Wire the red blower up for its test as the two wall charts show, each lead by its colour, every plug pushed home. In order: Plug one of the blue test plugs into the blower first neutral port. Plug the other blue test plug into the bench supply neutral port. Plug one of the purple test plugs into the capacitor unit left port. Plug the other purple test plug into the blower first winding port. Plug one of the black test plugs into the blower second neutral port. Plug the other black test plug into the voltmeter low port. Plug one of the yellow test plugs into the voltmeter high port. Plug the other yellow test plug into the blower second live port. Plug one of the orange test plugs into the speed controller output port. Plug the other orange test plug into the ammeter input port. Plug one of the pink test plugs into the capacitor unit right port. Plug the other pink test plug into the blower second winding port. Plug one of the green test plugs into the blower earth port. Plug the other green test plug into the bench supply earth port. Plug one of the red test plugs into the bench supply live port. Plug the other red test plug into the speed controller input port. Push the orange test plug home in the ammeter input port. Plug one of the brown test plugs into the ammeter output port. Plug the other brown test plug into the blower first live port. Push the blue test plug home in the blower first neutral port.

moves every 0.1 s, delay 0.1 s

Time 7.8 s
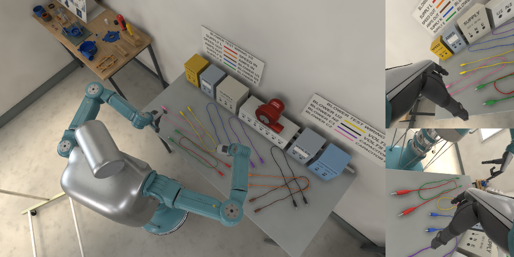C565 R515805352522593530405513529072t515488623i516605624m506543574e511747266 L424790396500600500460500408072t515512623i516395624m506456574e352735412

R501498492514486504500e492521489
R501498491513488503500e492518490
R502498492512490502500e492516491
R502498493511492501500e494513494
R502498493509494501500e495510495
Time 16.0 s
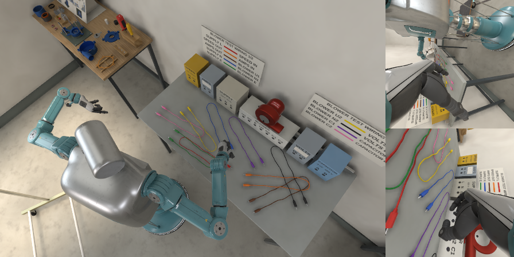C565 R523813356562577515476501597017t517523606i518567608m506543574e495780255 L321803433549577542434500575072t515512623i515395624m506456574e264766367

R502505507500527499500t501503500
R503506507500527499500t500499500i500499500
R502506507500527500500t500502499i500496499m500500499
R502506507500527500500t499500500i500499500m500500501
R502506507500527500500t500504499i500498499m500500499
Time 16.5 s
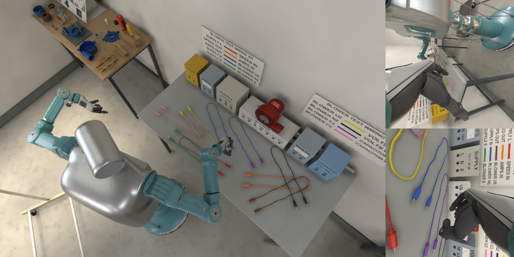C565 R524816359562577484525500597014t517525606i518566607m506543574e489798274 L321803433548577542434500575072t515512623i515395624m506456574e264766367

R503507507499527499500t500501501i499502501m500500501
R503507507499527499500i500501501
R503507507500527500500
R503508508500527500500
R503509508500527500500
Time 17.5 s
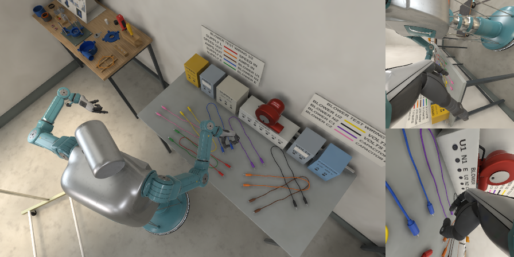C565 R526826366522576439594500534012t517527607i518566608m506543575e473804319 L321803433548577542434500575072t515512623i515395624m506456574e264766367

hold
R501501500
hold
hold
hold
R499509499500501500500
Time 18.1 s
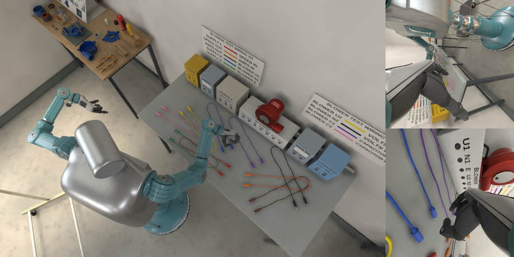C565 R526827367521577439594500533012t517527607i518566608m506543575e473804320 L321803433549577542434500575072t515512623i515395624m506456574e264766367

R499518498
R499523499500501500500
R500521500
R500517500
R499512500
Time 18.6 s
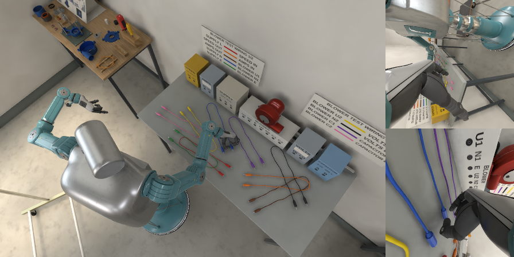C565 R526837367520576439595500531012t517527607i518566608m506543575e471805319 L321803433549577542434500575072t515512623i515395624m506456574e264766367

R499507500
hold
hold
Rt501503500i500497500
Rt501505500i501495500
hold
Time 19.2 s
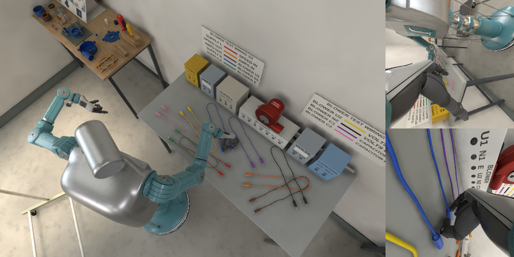C565 R526839367520577439595500531011t517529607i518565608m506543574e470805319 L321803433549577542434500575072t515512623i515395624m506456574e264766367

Ri500495500
Rt500502500i500495500
Ri500495500
Rt500502500i501495500
Rt500499499i500499499
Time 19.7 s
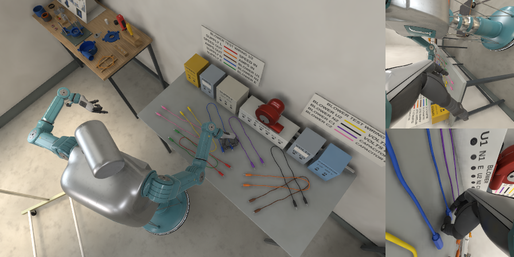C565 R526839367520577439595500531003t517533607i518559608m506543574e471805319 L321803433549577542434500575072t515512623i515395624m506456574e264766367

Rt501505496i501494496m500500498
Rt501512493i502488492m500500497
R500499500t502514493i503487492m500500497
R500492500t501509496i502491495m500500497
R501483500t500506497i501493497m500500497
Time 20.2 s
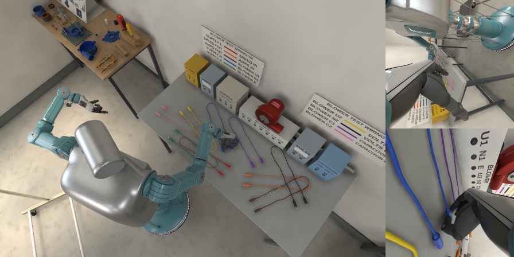C565 R525839367520577439595500531002t518534606i518558607m506543572e470805319 L321803433549577542434500575072t515512623i515395624m506456574e264766367

R501473500500495500500t500506497m500500497
R500468500500489500500m500500497
R500467499500484500500m500500497
R500467499500481500500t501508496i502492495m500500497
R500470500500482500500t501510495i502490494m500500497
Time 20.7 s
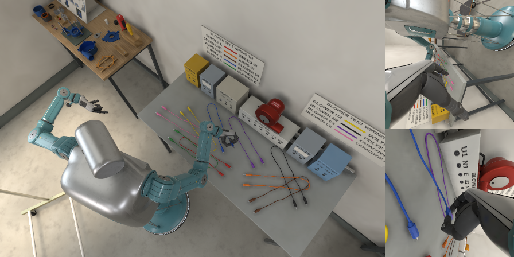C565 R526824367531577444588500548002t518534606i518558608m506543567e474805315 L321803433549577542434500575072t515512623i515395624m506456574e264766367

R500475500500486500500t501511494i503489493m500500497
R501485500499493500500t501513493i503487492m500501498
Rt500509495i501490494m500501498
Rt500505497i499494496
Rm500501499
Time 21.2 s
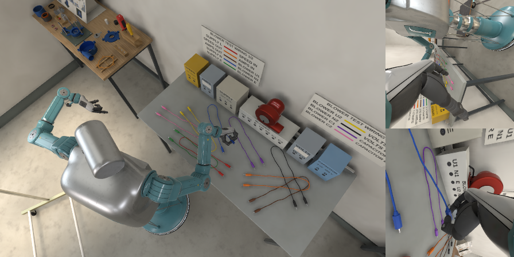C565 R527815367540576449579500562002t518534606i518558608m506544563e477805311 L321803433549577542434500575072t515512623i515395624m506456574e264766367

hold
hold
B506500493
B517500478
B531500462
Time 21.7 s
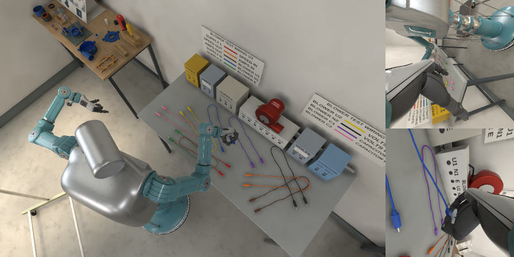C565 R528815366539576449580500560003t518534606i519558608m506545562e478805311 L324803435549576542435500576072t515512623i515395624m506456574e265766368

B542500448
B549500439
B551499435
B550499438
B544499445
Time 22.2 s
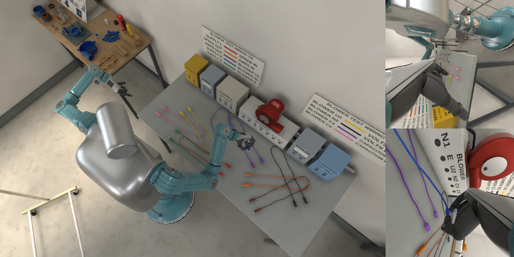C565 R552815354526576441592500540003t518534606i519558608m506545562e490805311 L370803469558577528455500590072t515512623i515395624m506456574e298766420

B533500457
R498499499 B520500473
B507500490
hold
hold
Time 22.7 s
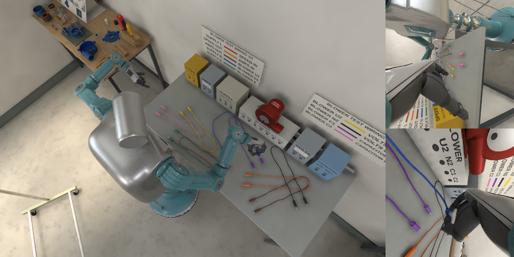C565 R560815347520576439595500531003t518534606i519558608m506545562e495805311 L389803479560577523464500593072t515512623i515395624m506456574e313766436

hold
hold
hold
hold
R490500506500492500500
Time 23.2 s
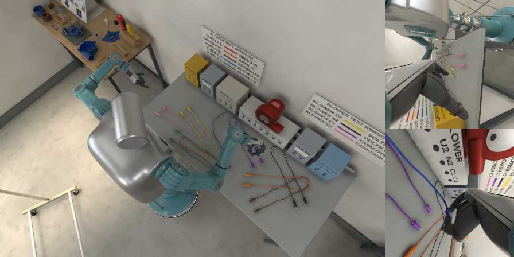C565 R559815347520576439595500531003t518534606i519558608m506545562e494805311 L389803478560577523464500593072t515512623i515395624m506456574e312766435

R480501512501484500500
R474502515501477500500
R475502515501474501500
R477502516501473501500t501506497i501492496
R480502516501472501500t501508496i501491495
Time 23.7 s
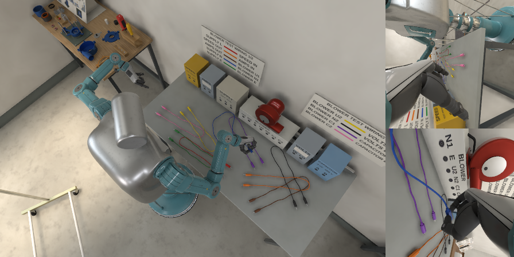C565 R550816354540577450578500562003t518534606i519558608m506545562e490808303 L389803478560577523464500593072t515512623i515395624m506456574e312766435

R483502517501472501500t501510495i502489494
R486501517501472501500t501512493i503488493
R489502518501472501500t501514492i503486492
R491502518501472501500t501515491i500485490
R492502519500473501500
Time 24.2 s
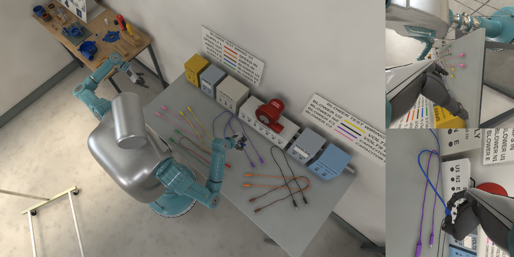C565 R541817365559578479533500594002t516535605i520558608m506545562e490806288 L389803478560577523464500593072t515512623i515395624m506456574e312766435

R493502520500473501500t504516491i502482488
R495502520501472501500t504517491i503482489
R497502521501472502500
R498503521500472502500
R499504522500472501500
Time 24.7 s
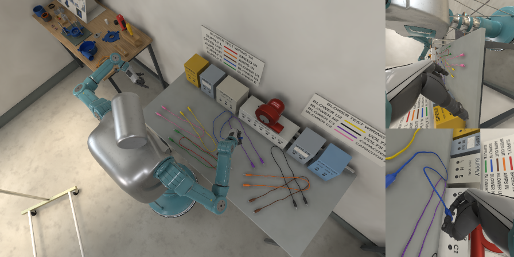C565 R538818376561579507489500599002t518534607i519557609m506545562e497800283 L389803478560577523464500593072t515512623i515395624m506456574e312766435

R501505523500471501500
R504506524500472501500
R510508523500472502500
R515510523500473502500
R520511524500476501500
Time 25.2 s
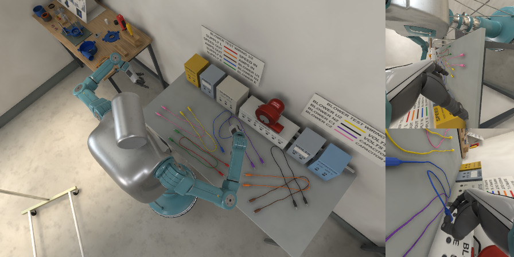C565 R540822390546581536438500578002t519534607i519557608m506545562e510789289 L389803478560577523464500593072t515512623i515395624m506456574e312766435

R522512524500481500500
R519508520500489500500
R514504515
R508501508500499500500t501517490i503485490
Rt501512493i502489493m500500499
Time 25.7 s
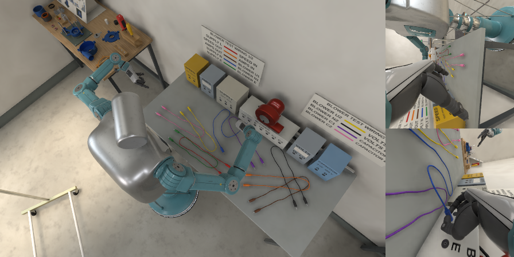C565 R548826400538581544424500565002t519534607i519557608m506545562e513788305 L389803478560577523464500593072t515512623i515395624m506456574e312766435

Rt500508495i501492495
R500500500
hold
Rm500500501
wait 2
R501502502494498505500
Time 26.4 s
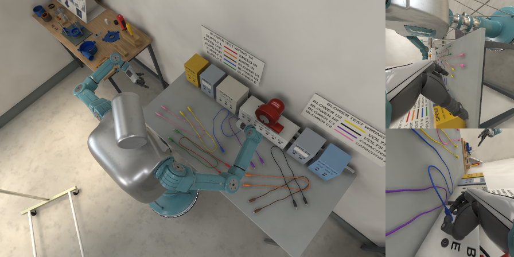C565 R548826400538581544424500565002t519534607i518557608m506545562e513788305 L389803478560577523464500593072t515512623i515395624m506456574e312766435

R503504503489496510500
R506502506491497508500t501509495i502491495
R507501507t500508496i501492496
R507499506499499500500
R506499505
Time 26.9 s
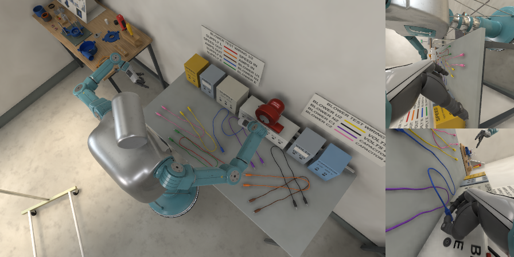C565 R550828402529589536422500563002t519534607i518557608m506545563e515783315 L389803478560577523463500593072t515512623i515395624m506456574e312766435

R505499505t500510495i502490494
Rt500509496i502491495
Rt500511495i502490494
Rt501513493i503488492
Rt501514492i503486491
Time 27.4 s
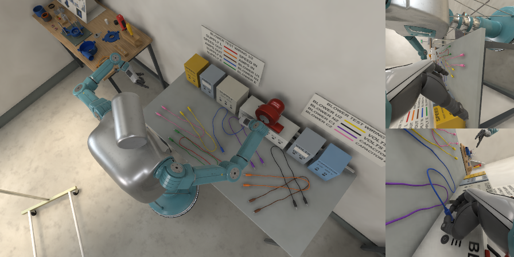C565 R551827403529589536421500562002t519534606i518557608m506545563e515782318 L389803478560577523464500593072t515512623i515395624m506456574e312766435

Rt501516491i504485490
Rt501518490i504483489
hold
hold
R501500500505500496500
R501500500510500492500
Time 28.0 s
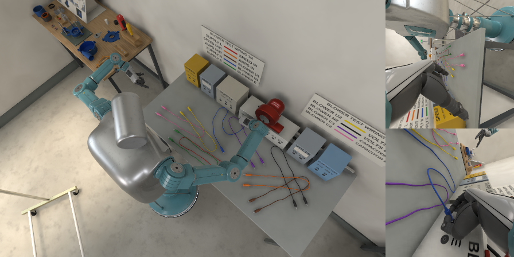C565 R551827403529588537421500562002t519534607i518557608m506545563e515782318 L389803478560577523464500593072t515512623i515395624m506456574e312766435

R501499500512500490500
R501499500509500492500
R502498500501500499500
R502498500495500505500
R502498501495500505500
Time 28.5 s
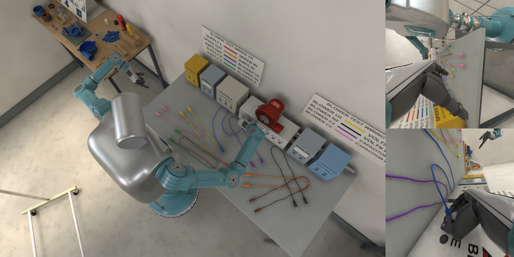C565 R551827403536581546421500562002t519534607i518557608m506545563e513787311 L389803478560576523464500593072t515512623i515395624m506456574e312766435

hold
hold
hold
hold
R506498503497498502500
R509497506495495503500
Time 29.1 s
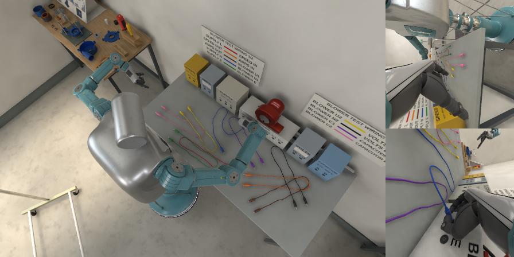C565 R551827403532585542420500560002t520534607i518557608m506545563e515784315 L389803478560576523464500593072t515512623i515395624m506456574e312766435

R511496508497496502500
R512497508
R510497507
hold
hold
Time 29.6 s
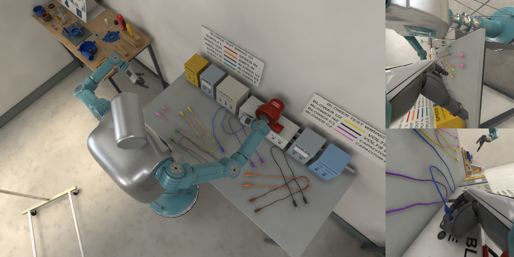C565 R553827405528587541418500557001t522535606i518557609m506545563e515781322 L388803478560576524464500593072t515512623i515395624m506456574e312766435

hold
R503499501t499508496i502491495
R500500499t499500500i500499500
R499500499500500500500t500499500i500501500
Rt500498500i499502500
Rt501498500i500502500
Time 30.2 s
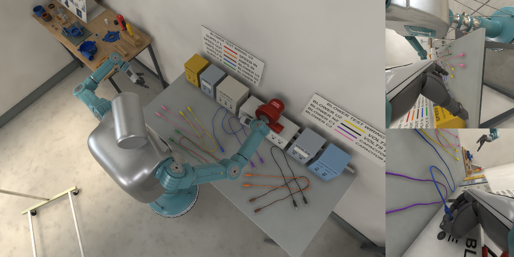C565 R552827405529586541418500557003t522534606i518558609m506545563e515782320 L389803478560577523464500593072t515512623i515395624m506456574e312766435

R499499499t500497501i500502499
R497493496t498494500i499509499m500499504
R495485492t496493501i499507499m500498507
R496479484500503500500t496496500m500499508
R499478477500507500500t497499500i500501500m500499507
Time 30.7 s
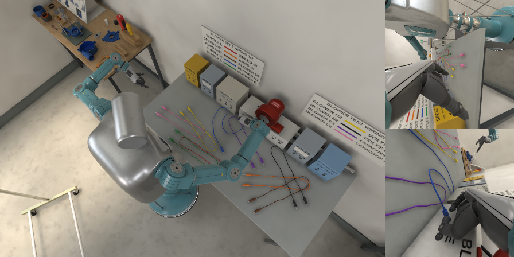C565 R551824403529587541418500557012t521528607i517566608m506544566e516782317 L389803478560577523464500593072t515512623i515395624m506456574e312766435

R503485476501515500500m500500505
R506492479502523499500
R506498482502527498500i500499500
R506499484502528498500
R506500486501528498500m500500501
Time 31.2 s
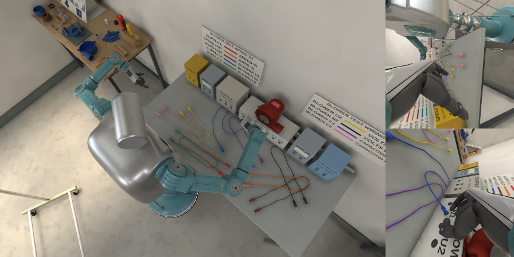C565 R554817392542585531440501580013t518527607i517567608m506543574e516784299 L389803478560576523464500593072t515512623i515395624m506456574e312766435

R506499487501528498500
R506499488501528498500
R505500488501528498500
R505500489501528498500
R506499488500529498500
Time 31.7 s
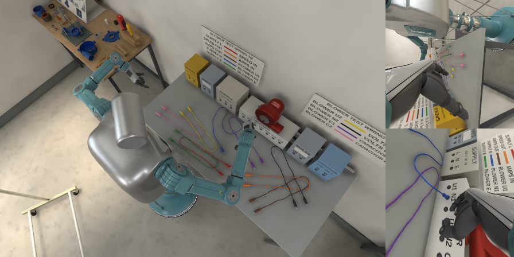C565 R557817384555583508486500599013t518527607i517566608m506543574e512787291 L389803478560577523464500593072t515512623i515395624m506456574e312766435

R505499488500529497500
R505499488500529497500
R505500488499529497500
R506500488498529498500
R506500488498528498500
